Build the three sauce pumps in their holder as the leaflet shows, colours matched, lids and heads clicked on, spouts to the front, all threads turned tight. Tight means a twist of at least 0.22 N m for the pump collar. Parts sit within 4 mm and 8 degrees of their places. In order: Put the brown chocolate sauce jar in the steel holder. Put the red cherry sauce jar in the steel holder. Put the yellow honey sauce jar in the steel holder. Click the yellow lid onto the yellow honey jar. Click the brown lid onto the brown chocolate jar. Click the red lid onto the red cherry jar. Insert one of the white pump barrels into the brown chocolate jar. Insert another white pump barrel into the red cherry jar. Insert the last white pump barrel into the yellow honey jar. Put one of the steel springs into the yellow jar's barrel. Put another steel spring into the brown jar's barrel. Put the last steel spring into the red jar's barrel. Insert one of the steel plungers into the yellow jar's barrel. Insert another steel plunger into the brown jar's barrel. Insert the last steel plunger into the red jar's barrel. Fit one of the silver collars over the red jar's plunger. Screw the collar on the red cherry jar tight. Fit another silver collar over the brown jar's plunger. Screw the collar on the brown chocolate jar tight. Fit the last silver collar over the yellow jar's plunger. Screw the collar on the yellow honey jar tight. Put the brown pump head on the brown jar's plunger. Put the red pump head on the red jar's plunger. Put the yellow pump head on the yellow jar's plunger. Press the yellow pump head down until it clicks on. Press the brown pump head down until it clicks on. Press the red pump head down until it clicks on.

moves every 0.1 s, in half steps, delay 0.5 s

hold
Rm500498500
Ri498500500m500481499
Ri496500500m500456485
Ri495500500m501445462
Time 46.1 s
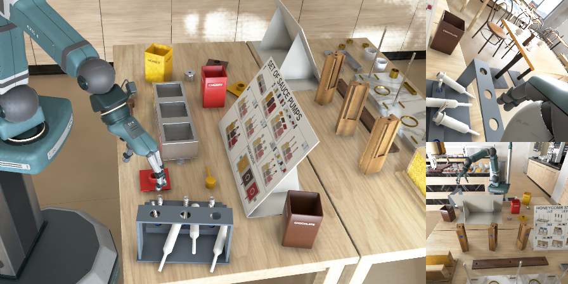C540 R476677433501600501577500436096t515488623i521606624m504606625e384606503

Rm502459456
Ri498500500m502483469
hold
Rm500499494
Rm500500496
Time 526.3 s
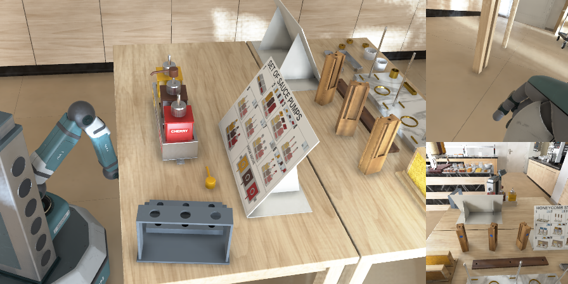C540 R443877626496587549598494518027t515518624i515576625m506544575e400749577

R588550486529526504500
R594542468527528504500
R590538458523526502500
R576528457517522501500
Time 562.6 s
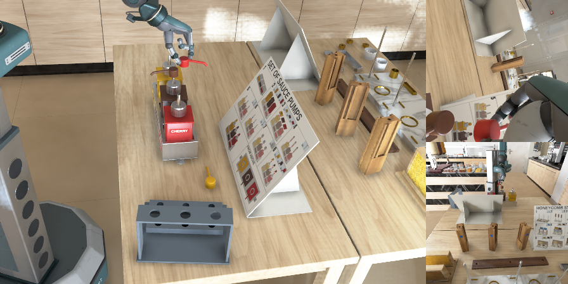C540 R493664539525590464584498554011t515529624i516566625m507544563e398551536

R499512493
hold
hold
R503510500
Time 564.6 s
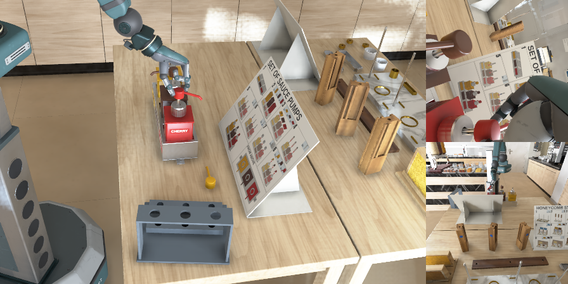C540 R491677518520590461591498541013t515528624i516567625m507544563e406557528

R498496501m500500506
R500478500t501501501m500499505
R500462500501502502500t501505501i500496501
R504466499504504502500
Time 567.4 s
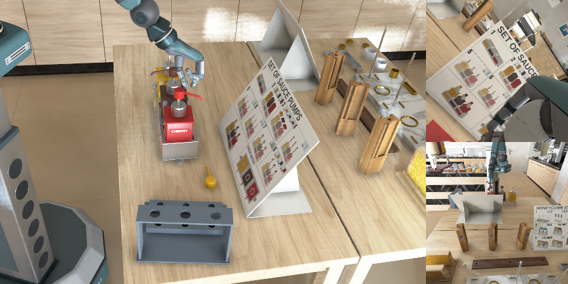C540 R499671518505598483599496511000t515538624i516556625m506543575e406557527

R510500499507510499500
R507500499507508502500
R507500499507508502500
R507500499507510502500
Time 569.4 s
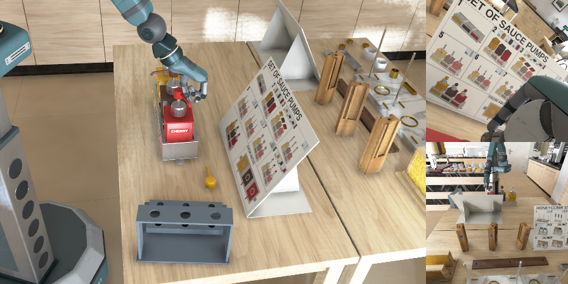C540 R501679509500600500598500481000t515538624i516556625m506543575e412563522

R459500519500498500500
R471500522500496503500
R480500520
R484500521500496500500
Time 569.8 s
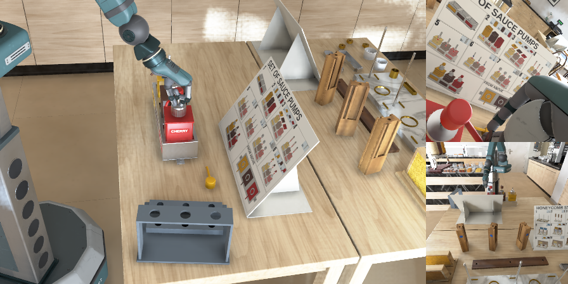C540 R490679505500600500597500477000t515538624i516556625m506543575e407559520

R487500522500496500500
R492500515
hold
hold
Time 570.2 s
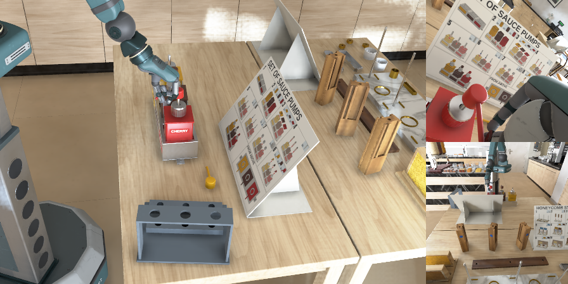C540 R482679508500600500598500479000t515538624i516556625m506543575e402555522

hold
R500480497
R502460493
R507452489500502500500
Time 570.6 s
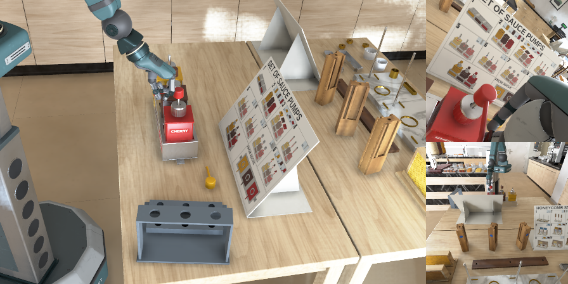C540 R479679512499600500598501481000t515538624i516556625m506543575e401554523

R514462486t500494500i499506500
R532492473500504500500t500482500i499518500
R550524457500506500500t500481500i499519500
R561550446500508500500
R565562440500508500500
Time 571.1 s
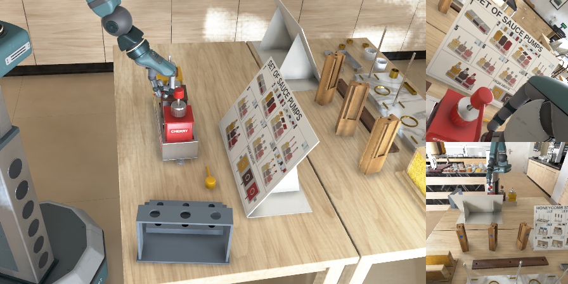C540 R480675511499600500598501480000t515538624i516556625m506543575e399552524

R565568440499508498500i500502500
R565572440500508497500
R563574444500508497500t500499500
R562576443499506498500
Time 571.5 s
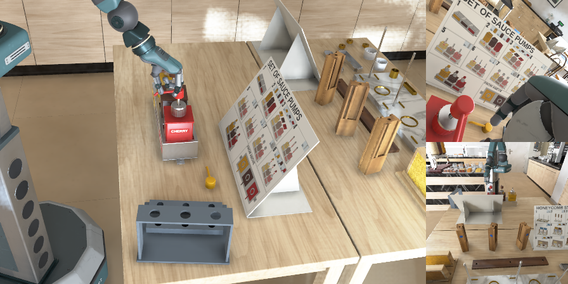C540 R485673506499600500597501478018t515524625i515570625m506543575e401554522

R559578445499506498500
R555582451
R549588456499504498500
R542590462499504498500
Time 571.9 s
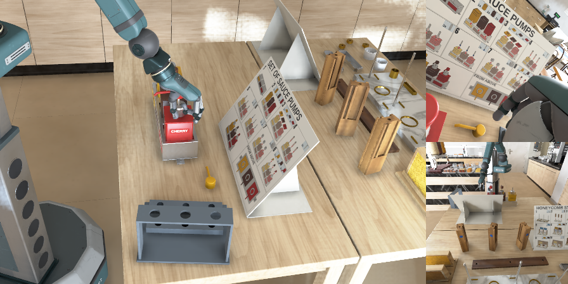C540 R499686494499600500596501472027t515518624i515576625m506543575e414568515

R528578474
R514560486
R503532495
hold
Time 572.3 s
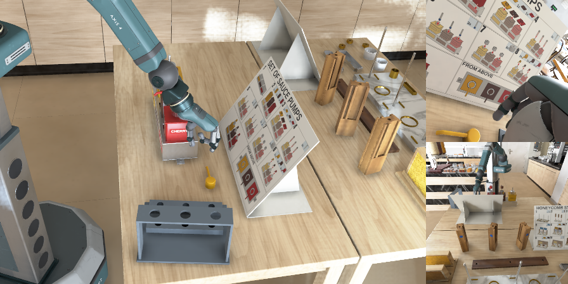C540 R511702483499600500595501468027t515517624i515576625m506543575e425586509

hold
hold
R500518500
R499536498
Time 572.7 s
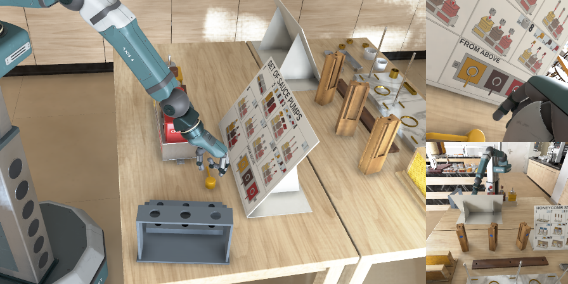C540 R518718478498600500594502467027t515517624i515576625m506543575e430604505

R499542498
R500534500
R500520500
R500506500
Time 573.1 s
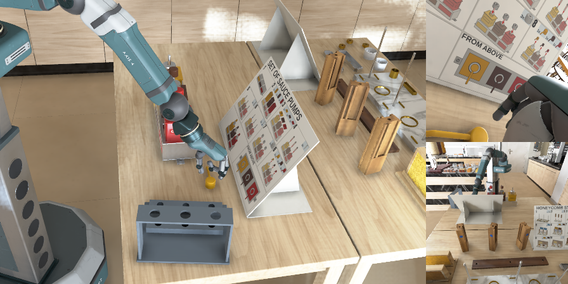C540 R517719478499600500594501467027t515517624i515576625m506543575e430605505

hold
Rt500506500i500494500
Rt500512500i500488500
Rt500512500i500488500
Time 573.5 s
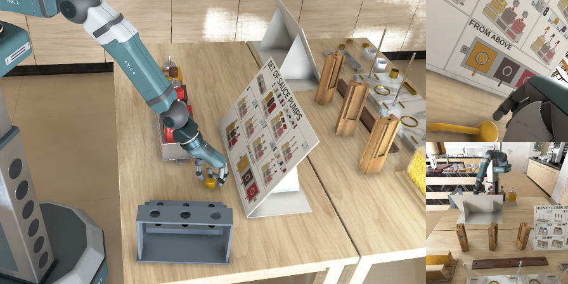C540 R517727477499600500594501466027t515517624i515576625m506543575e431611505

Rt500502499i500498499m500500499
Rt501506498i501494498m500500498
Rt501512496i502488496m501500497
Rt501515496i502485496m501500497
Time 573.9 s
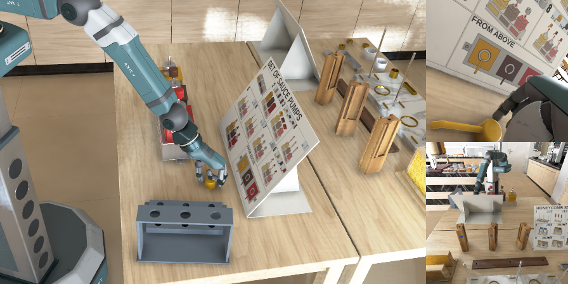C540 R517728477499600500594501466023t515520625i515573625m506543575e431612504

R500500500m500500497
Rm500500497
Rm500500497
Ri501487496m500500497
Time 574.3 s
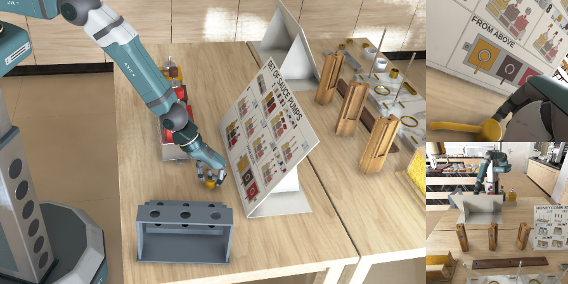C540 R517728477499600500594501466013t516526624i516567625m506543573e431612505

R500498500t502517495i502484495m500500497
R500484500t503527491i504475491m500500497
R498464501t503528490i504473489m500500497
R500436506t503528490i503472489
R499414511m500501498
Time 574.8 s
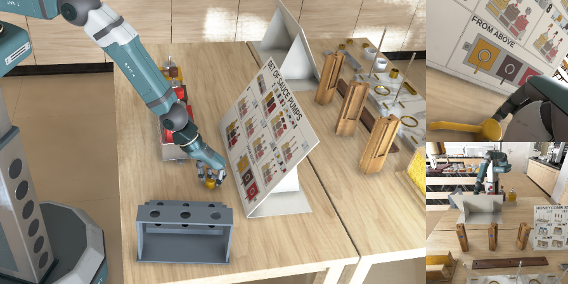C540 R517728477499600500594501466012t515527624i516566625m507543569e431612504

R501398523500498500500t503529489
R500396537500494500500
R497400555500492500500
R495410572501490502500
